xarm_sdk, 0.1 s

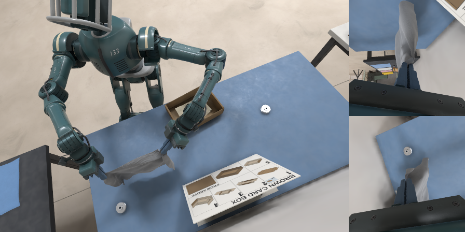R 655 66 1054, 40 18 -90, -81 -39 -44, 2. L 546 303 1054, 50 -59 -64, 86 41 30, 3. Base. Camera 724 438 1776, -41 -12 -90, -5 99 -11
right.set_servo_cartesian([655.4, 65.8, 1053.8, -154.2, -0.2, -64.7])
right.set_gripper_position(15)
left.set_servo_cartesian([545.8, 303.3, 1054.1, 154.6, 45.3, 96.6])
left.set_gripper_position(21)
base.move(0.0, 0.0, 0.0)

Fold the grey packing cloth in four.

right.set_servo_cartesian([650.9, 64.2, 1042.4, -154.7, -0.6, -64.7])
right.set_gripper_position(30)
left.set_servo_cartesian([541.0, 301.5, 1042.5, 155.3, 44.7, 97.0])
left.set_gripper_position(34)
base.move(0.0, 0.1, 0.0)
